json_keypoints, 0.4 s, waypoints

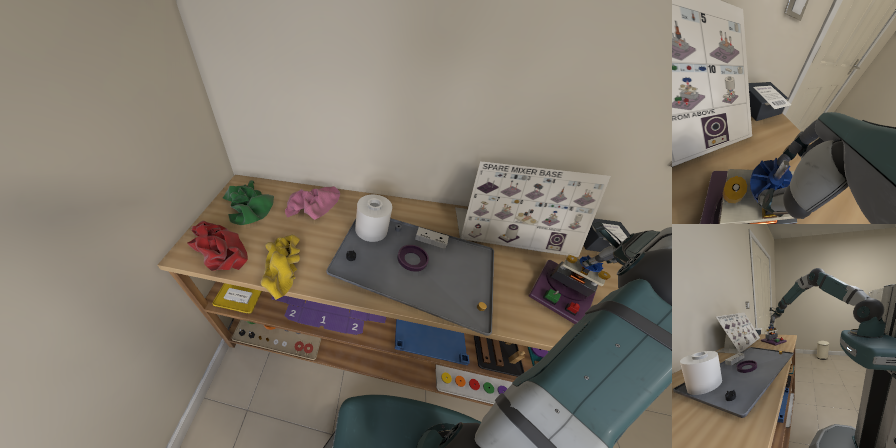R 637 -475 148, 29 12 -95, 44 -90 2, 22, tips 15 19 125, 15 68 125, 6 44 66. Base. Camera 19 190 780, 69 15 -71, 21 -98 0
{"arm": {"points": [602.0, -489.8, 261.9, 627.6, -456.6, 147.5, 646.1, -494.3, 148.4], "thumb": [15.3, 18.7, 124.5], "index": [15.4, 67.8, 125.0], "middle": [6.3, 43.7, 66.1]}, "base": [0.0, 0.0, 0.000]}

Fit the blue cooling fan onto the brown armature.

{"arm": {"points": [602.0, -490.4, 265.1, 626.6, -454.9, 150.6, 647.5, -497.3, 151.7], "thumb": [15.3, 17.7, 124.5], "index": [15.4, 75.8, 125.5], "middle": [6.3, 43.7, 73.9]}, "base": [-0.2, 0.0, 0.000]}
